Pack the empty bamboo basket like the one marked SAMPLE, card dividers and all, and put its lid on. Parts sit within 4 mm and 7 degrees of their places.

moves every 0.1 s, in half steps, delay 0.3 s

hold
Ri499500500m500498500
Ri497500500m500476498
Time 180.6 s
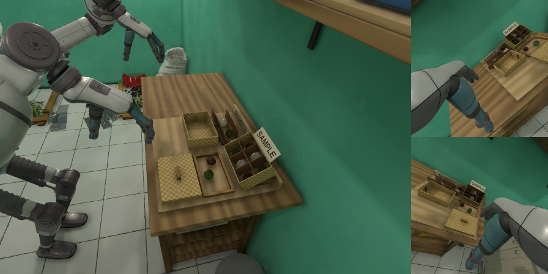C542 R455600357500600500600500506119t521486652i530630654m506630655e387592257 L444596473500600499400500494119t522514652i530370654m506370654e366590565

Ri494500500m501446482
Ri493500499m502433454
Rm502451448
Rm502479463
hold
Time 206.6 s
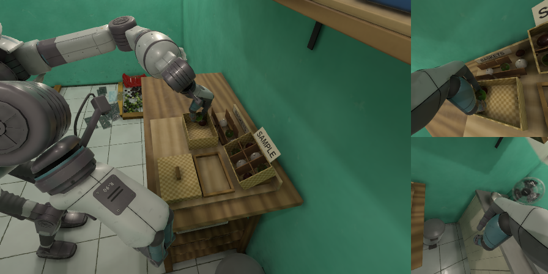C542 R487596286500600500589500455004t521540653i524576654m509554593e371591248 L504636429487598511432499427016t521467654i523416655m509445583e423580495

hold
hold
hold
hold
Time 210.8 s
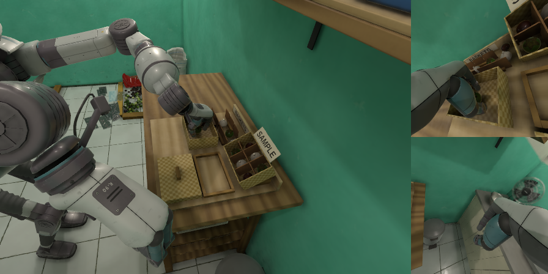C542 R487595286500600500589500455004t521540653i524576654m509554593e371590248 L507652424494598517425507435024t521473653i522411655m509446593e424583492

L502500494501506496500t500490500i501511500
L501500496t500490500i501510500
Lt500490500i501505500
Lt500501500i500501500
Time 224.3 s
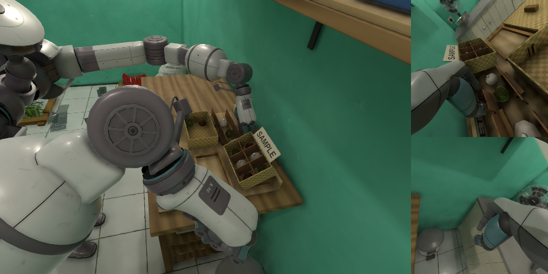C542 R517595287500600500589500455004t521540653i524576654m509554593e401590249 L555652423517599504476500597026t521475653i522412654m509446592e451603511

L502502501
L502502499
hold
L500502500
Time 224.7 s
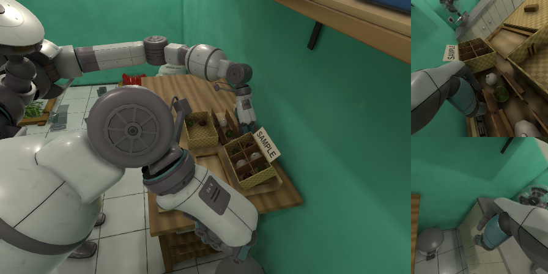C542 R517595287500600500589500455004t521540653i524576654m509554593e401590249 L555652423517599504476500597025t522474653i522411654m509446592e451603511

L500502500
L500502500
L500502500
L502502501
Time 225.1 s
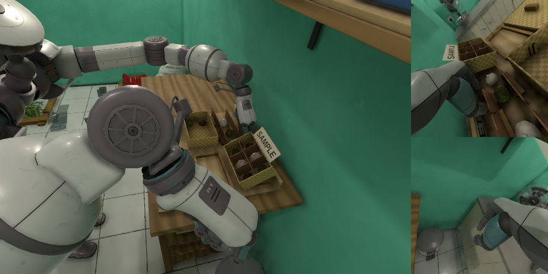C542 R517595287500600500589500455004t521540653i524576654m509554593e401590249 L555653423517599504476500597026t522474653i522410654m509446593e451603511

hold
L500502500
L500502500
L500502500
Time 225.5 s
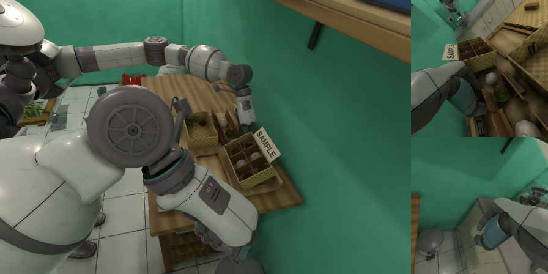C542 R517595287500600500589500455004t521540653i524576654m509554593e401590249 L555653423517599504476500597026t522474653i522410654m509446593e451604511

L501502498
hold
hold
hold
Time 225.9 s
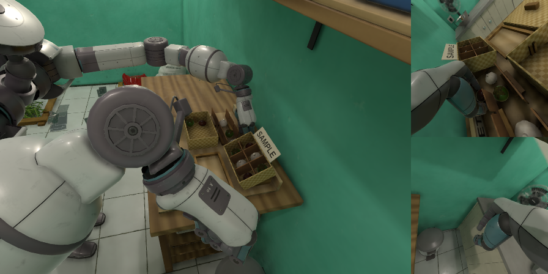C542 R517595287500600500589500455004t521540653i524576654m509554593e401590249 L555654422517599504476500597026t522474653i522410654m509446593e451604510

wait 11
L500502500t500497500i500502500
L502502499t500493500i500505500
L503502497t500491500i501508500
L501502496t500489500i501510500
L501504496t500501500i500499500
Lt501498499i500502499m500500498
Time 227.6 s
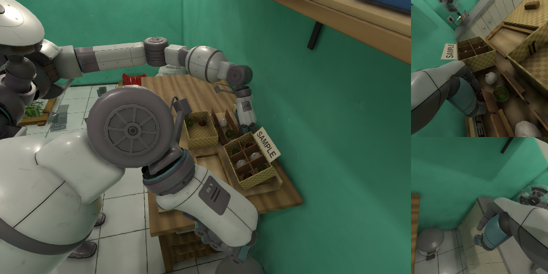C542 R517595287500600500589500455004t521540653i524576654m509554593e401590249 L556654422517599504476500597020t522469653i522413654m509446593e451604510

Lt501497498m500501496
L500502500t501494499i500504500
L500494500m500500496
L500486500m500500496e500484500
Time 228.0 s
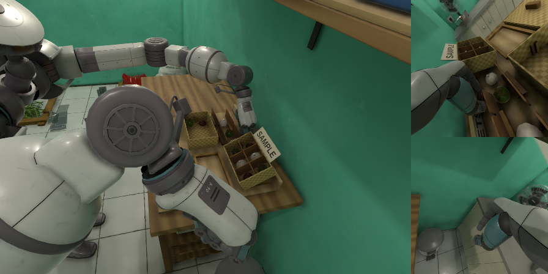C542 R517595287500600500589500455004t521540653i524576654m509554593e401590249 L556654422517599504476500597018t521469653i523415654m509446592e452604509

L501470498i501505499m500500496
L500454500i501506499m500500497
L494444500500498500500
L485442500500492500500
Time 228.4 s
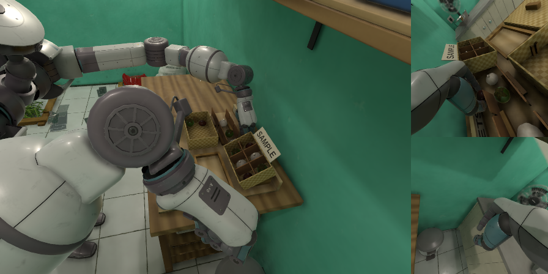C542 R517595287500600500589500455004t521540653i524576654m509554593e401590249 L556652422517599504476500597017t521467653i522414655m509446586e452602509

L463448500502484501500t501495499m500499499e478456535
L440454500500476500500e468448554
L417460500500466500500e456442567
L402468500500458500500e447438570
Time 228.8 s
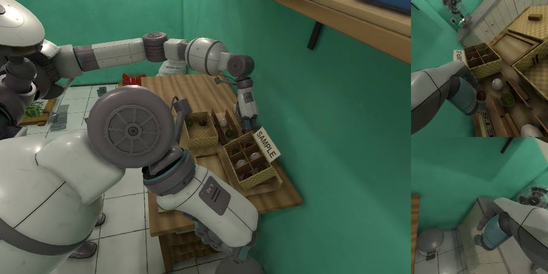C542 R517595287500600500589500455004t521540653i524576654m509554593e401590249 L553641421516599505472500596017t521468653i523415655m509446584e449595513

L394476500500456500500e448436560
L392484499498456499500e451442551
L395498498499456502500e458452538
L403500498499458502500e466456526
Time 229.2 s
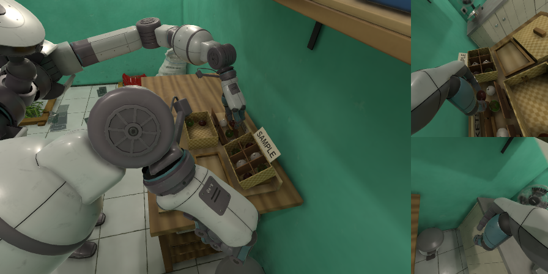C542 R517595287500600500589500455004t521540653i524576654m509554593e401590249 L535633422515598510448500585017t522468653i523415655m509445583e439581527

L419510498499464502500e477470516
L442516498499474502500
L469518498499486502500
L490520499
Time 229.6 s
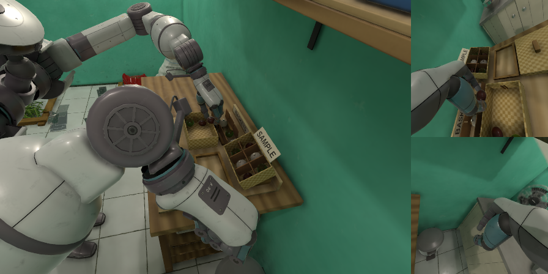C542 R517595287500600500589500455004t521540653i524576654m509554593e401590249 L513632422512598513424500565017t522468653i523415655m509445583e431573534

L500514500
L500506500
L500502500
hold
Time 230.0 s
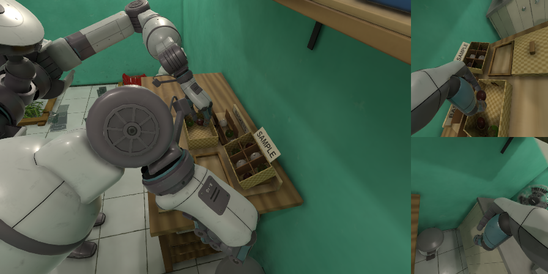C542 R517595287500600500589500455004t521540653i524576654m509554593e401590249 L507636422510599514418500558017t522468653i523415655m509445583e431573534

hold
hold
hold
hold
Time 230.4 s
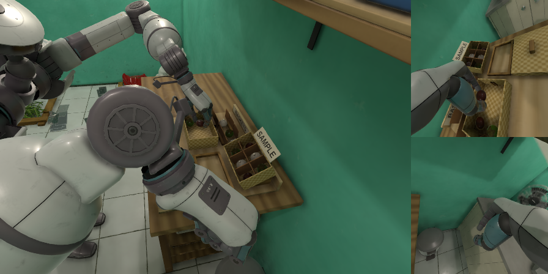C542 R517595287500600500589500455004t521540653i524576654m509554593e401590249 L507637422510599514418500558017t522468653i523415655m509445583e431573534

hold
L501508498500498500500
L501518496500494500500
L502534494500494500500
L502544494501494498500e510512493
L501550498e510516493
L500546500e506518500
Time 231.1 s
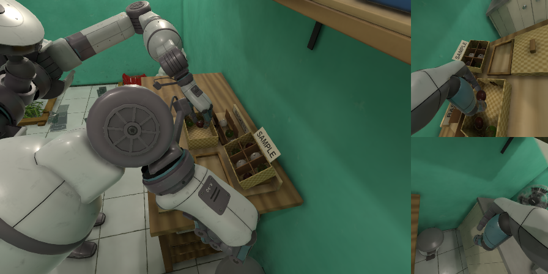C542 R517595287500600500589500455004t521540653i524576654m509554593e401590249 L507639421509599514417500556017t522468653i523415655m509445583e432575533

L500538500
L500528500
L500518500
L500508500
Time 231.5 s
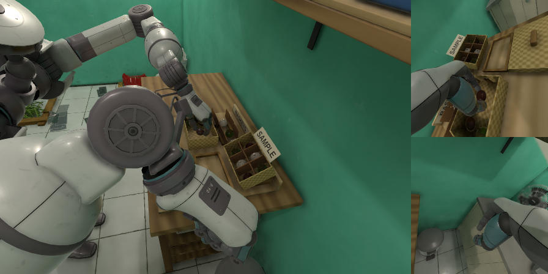C542 R517595287500600500589500455004t521540653i524576654m509554593e401590249 L507650421510598515416500554017t522468653i523415655m509445583e434578532

L500502500
hold
hold
hold
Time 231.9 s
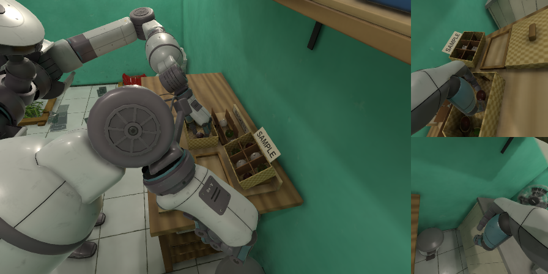C542 R517595287500600500589500455004t521540653i524576654m509554593e401590249 L507653420510598515416500554017t522468653i523415655m509445583e435580532

Lt501497500i500502500
Lt501500500i500501500
Lt500501500i500499500
hold
Lt500501500i500499500
Lt500501500i500499500
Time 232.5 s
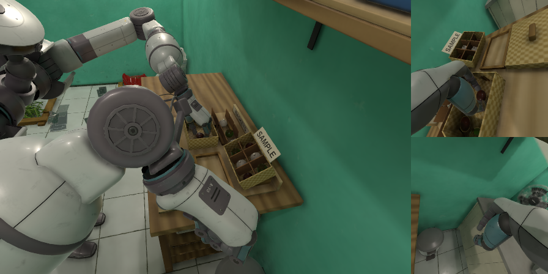C542 R517595287500600500589500455004t521540653i524576654m509554593e401590249 L507653421510598515416500554019t522469653i523414655m509445583e435580532

Lt500503500i500497500
Lt500504500m500500502
Lm500501506
Lm500500507
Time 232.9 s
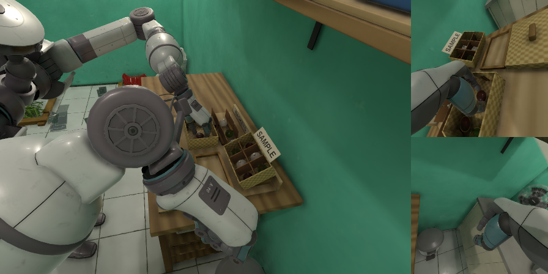C542 R517595287500600500589500455004t521540653i524576654m509554593e401590249 L507653421510598515416500554021t522470653i523412655m509445583e435580532

Lm500500506
Lm500500504
L501500504499498498500i499501500
L503498513498492493500
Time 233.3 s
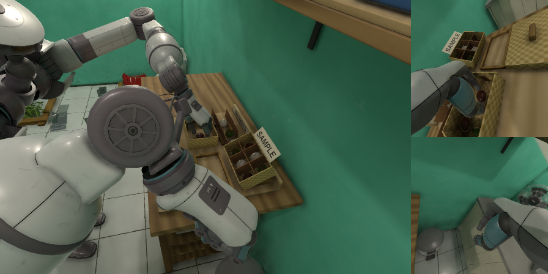C542 R517595287500600500589500455004t521540653i524576654m509554593e401590249 L507653421510598515416500554025t522473653i523410655m509445590e435580532

L505498520495490488500
L505498520496490486500
L504500516496490491500
Le496500505
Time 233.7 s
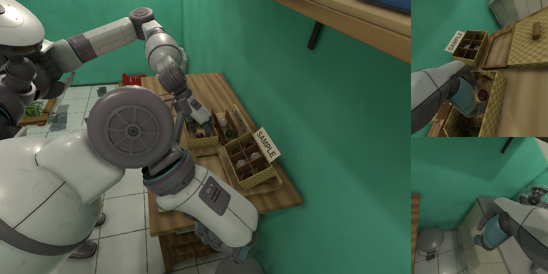C542 R517595287500600500589500455004t521540653i524576654m509554593e401590249 L508652423514598513414506550024t522473653i522411655m509446592e433581535

L502500501501500498500
hold
L500502500500500500500
L499500502t500496500i501506500
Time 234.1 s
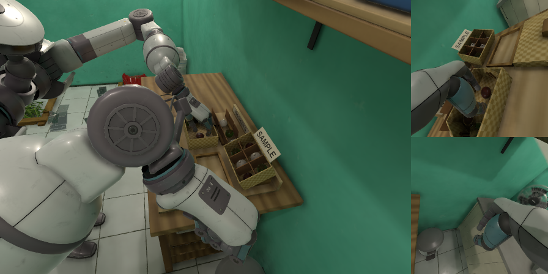C542 R517595287500600500589500455004t521540653i524576654m509554593e400590249 L509652425518598512412510546024t522473653i522411655m509446592e432582537

L501500504499498498500t499493500i501509500
L500498506497496495500t500490500i501507500
L500500506499496496500t500490500i501507500
L501500504499496496500t500496500i501505500
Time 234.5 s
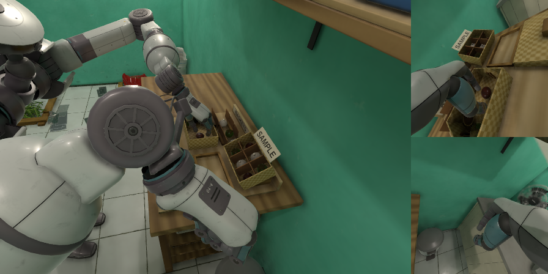C542 R517595287500600500589500455004t521540653i524576654m509554593e400590249 L509652425519598512412511546019t522470653i523416655m509446592e431582537

L501500502t500496500
Lt500497499i501505499m500500499
Lt500498500i500501500m500500501
hold
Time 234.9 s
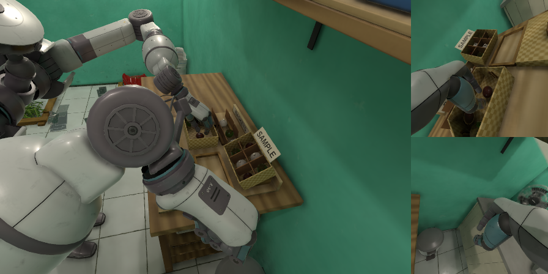C542 R517595287500600500589500455004t521540653i524576654m509554593e400590249 L509652426521597512411514543007t522462653i524423655m509446592e431583538

Lm500500501
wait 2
L499500498497502503500
L498500493493502509500
L497502487490502514500
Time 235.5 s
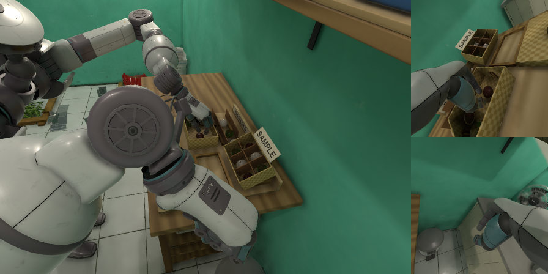C542 R517595287500600500589500455004t521540653i524576654m509554593e400590249 L509652426521597512411514543005t522460654i524424655m509446593e431583538

L495502482484502519500e501498498
L495502480481502522500
L495500480481502522500
L495500482482502520500
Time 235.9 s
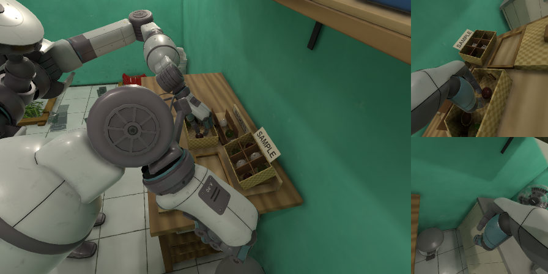C542 R517595287500600500589500455004t521540653i524576654m509554593e400590249 L508653423512599504411509544005t522460654i524424655m509446593e431583538

L494502486485502517500
L498502491490500512500
hold
hold
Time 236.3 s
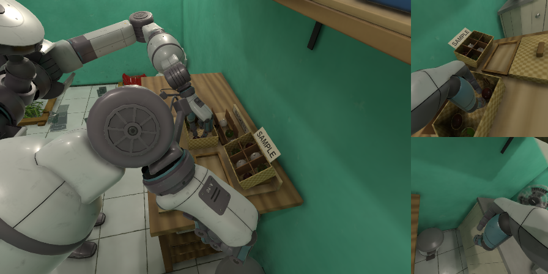C542 R517595287500600500589500455004t521540653i524576654m509554593e401590249 L506653419497600492411501545005t522460654i524424655m509446593e431586538

hold
hold
hold
hold
hold
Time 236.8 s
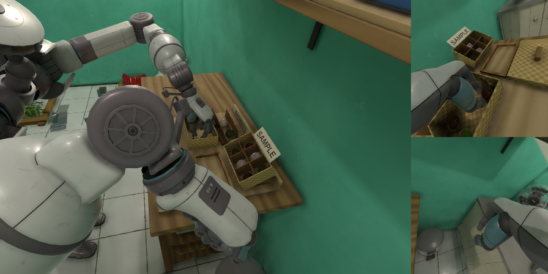C542 R517595287500600500589500455004t521540653i524576654m509554593e401590249 L506653418495599490410500544005t522460654i524424655m509446593e432586538

L499500498
L497500495
L495500495
L496500493
L498500493
L499500496
L499500498
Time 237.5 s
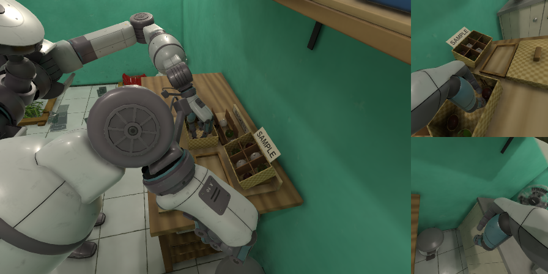C542 R517595287500600500589500455004t521540653i524576654m509554593e401590249 L506653417495599490410500544005t522460654i524424655m509446593e432586538

hold
L501496502
L502490507
L504474509
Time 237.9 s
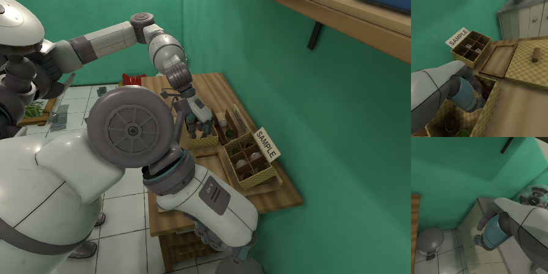C542 R517595287500600500589500455004t521540653i524576654m509554593e401590249 L505653416495599490410500544005t522460654i524424655m509446593e432586537

L507462512e490478506
L511458522
L514462531
L515472529
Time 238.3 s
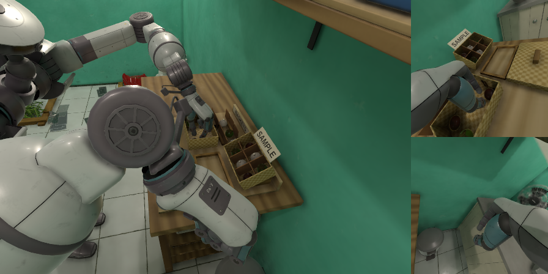C542 R517595287500600500589500455004t521540653i524576654m509554593e401590249 L506648418495599490410500544005t522460654i524424655m509446593e431584538

L513478522
L507490512
hold
hold
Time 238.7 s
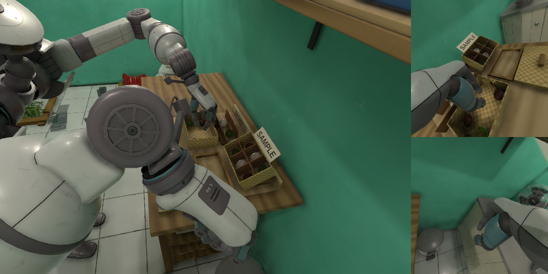C542 R517595287500600500589500455004t521540653i524576654m509554593e400590249 L509641424495599490410500544005t522460654i524424655m509446593e428582541

hold
L500500500
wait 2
L506492500501504498500t500502500i500498500
L516484500499508498500t500506500i499494500
L532474503499514496500t500509500i499491500
L548468505502522492500t500511500i499489500e509500490
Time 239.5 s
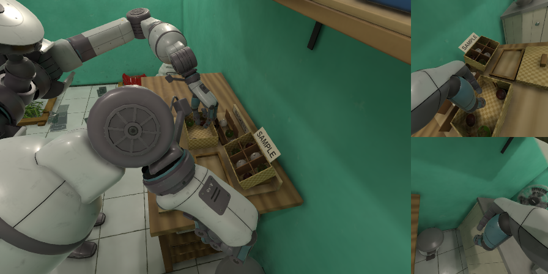C542 R517595287500600500589500455004t521540653i524576654m509554593e400590249 L509641425495599490411500545005t522460654i524424655m509446593e428582541

L565470506501530490500e518502480
L575480506501534488500
L581498508499536487500
L578520509497536487500
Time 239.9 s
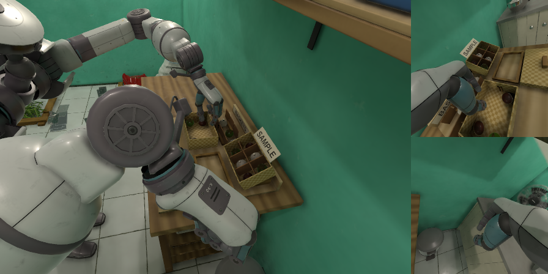C542 R517595287500600500589500455004t521540653i524576654m509554593e401590249 L518635425498600491417504556020t522470654i523414655m509446593e430583539

L571534507497532489500
L556538507498524491500
L536532504498516493500e514530485
L520520502500510494500e506516493
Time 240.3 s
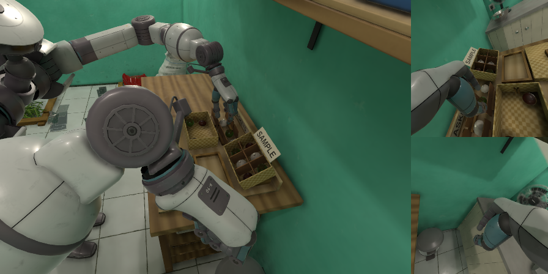C542 R517595287500600500589500455004t521540653i524576654m509554593e400590249 L535635427505599490436511576024t521473654i523411655m509446593e437593533

L508508500
hold
hold
hold
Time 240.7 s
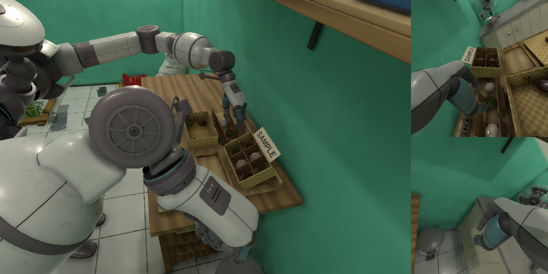C542 R517595287500600500589500455004t521540653i524576654m509554593e401590249 L542641427508599488445514582024t521473654i523411655m509446593e440598530

L500502500
hold
hold
hold
L496506499
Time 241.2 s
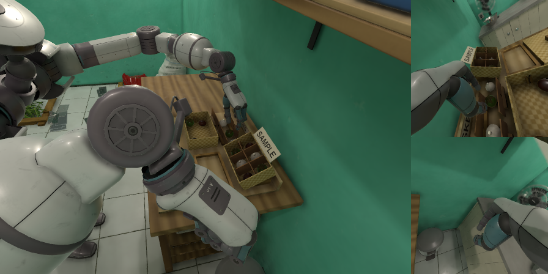C542 R517595287500600500589500455004t521540653i524576654m509554593e401590249 L542642428508599488445514582024t521473654i523411655m509446593e440598530

L491516495
L487532494
L488542492
L493542496
L498536499e499512502
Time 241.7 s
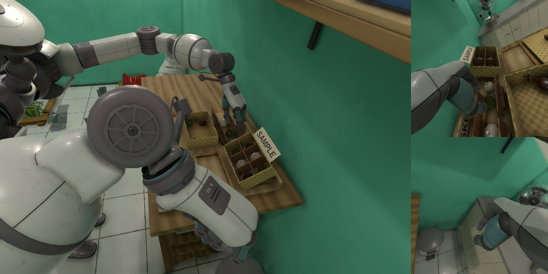C542 R517595287500600500589500455004t521540653i524576654m509554593e401590249 L541644427508599489445514582024t521473654i523411655m509446593e439599531

L500524500e500504500
L498512499
L498504499
hold
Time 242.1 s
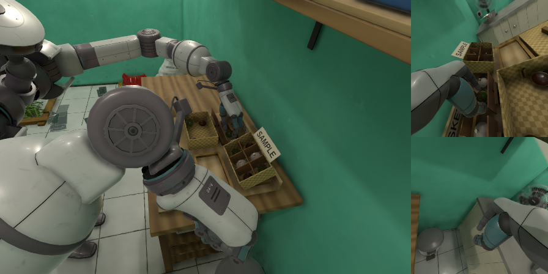C542 R517595287500600500589500455004t521540653i524576654m509554593e401590249 L540652426508599489445514582024t521473654i523411655m509446593e439602532

hold
Lt500496500i500504500
Lt500493500i500507500
Lt500490500i501510500
Lt500494500
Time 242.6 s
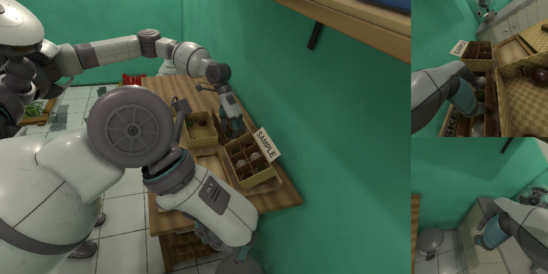C542 R517595287500600500589500455004t521540653i524576654m509554593e401590249 L540653426508599488445514582024t521473654i523411655m509446593e439602532

Lt500497499i500505499m500500499
Lt501495498i501506498m500500496
L500500500
L500494500m500500496
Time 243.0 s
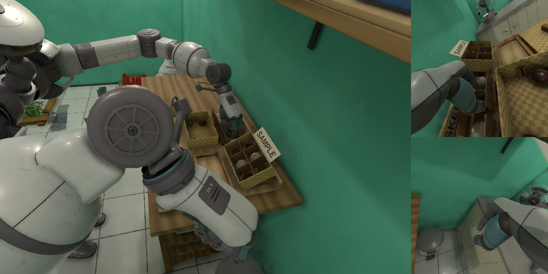C542 R517595287500600500589500455004t521540653i524576654m509554593e401590249 L539653426508599488445514582016t521468654i523417656m509446593e439602532

L500484500i500504499m500500496
L500468500
L500456500m500500496
L498450499500496500500
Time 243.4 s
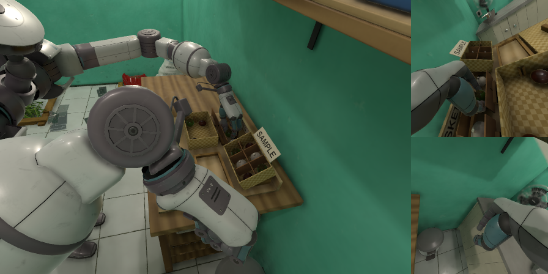C542 R517595287500600500589500455004t521540653i524576654m509554593e401590249 L540653426508599488445514582016t521468653i523418655m509446589e439602532

L496452499500492500500e495466503
L490458499500480500500e487454511
L481468501500466500500e481446516
L473480501500456500500e479446517
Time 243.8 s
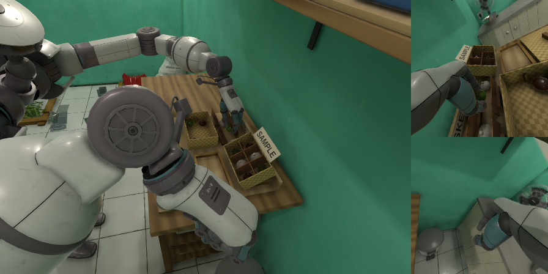C542 R517595287500600500589500455004t521540653i524576654m509554593e401590249 L539643426508599489443514581016t521468653i523417655m509446584e438597532

L469488498500450500500e482458514
L468494497500444500500e489484511
L468492497500440500500
L465490499501438498500
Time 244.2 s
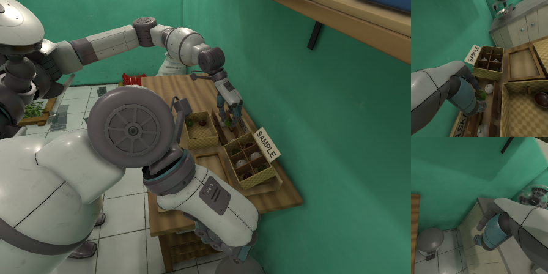C542 R517595287500600500589500455004t521540653i524576654m509554593e401590249 L535637426510599491424514564016t521468653i523417655m509446584e434586535

L464490496501436498500
L464490496500436500500e518468466
L466492497502436501500e523462455
L466492497504436501500e528462445
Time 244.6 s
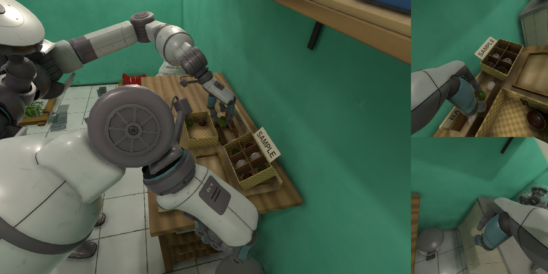C542 R517595287500600500589500455004t521540653i524576654m509554593e401590249 L528636426514599496404514525016t521468653i523417655m509446584e434583534

L466494497504436501500e531470440
L466490497502438501500e533474432
L466492497501438502500e528460429
L466494497503438503500e529466427
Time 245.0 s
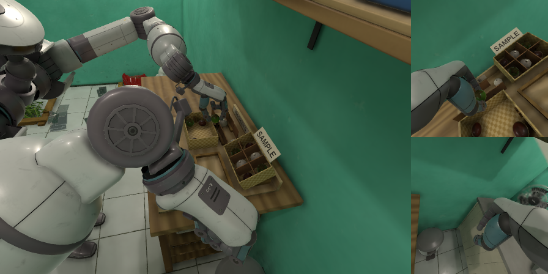C542 R517595287500600500589500455004t521540653i524576654m509554593e401590249 L520634426514599502403514478016t521468653i523417655m509446584e439576524

L468494497503440503500e527470425
L472502496503450503500e516460434
L480506497503462503500e507456446
L488512499501478502500e504472464
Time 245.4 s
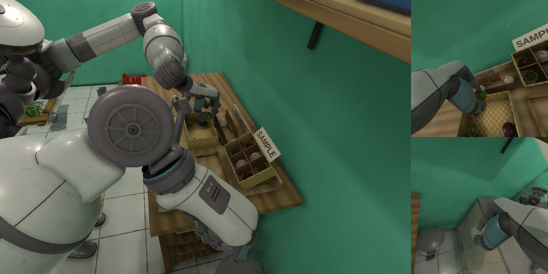C542 R517595287500600500589500455004t521540653i524576654m509554593e401590249 L512632426512599508426514434016t521468653i523417655m509446584e444569511

L496514501501490502500e505494483
L498512501e504502493
L498512499e503504497
hold
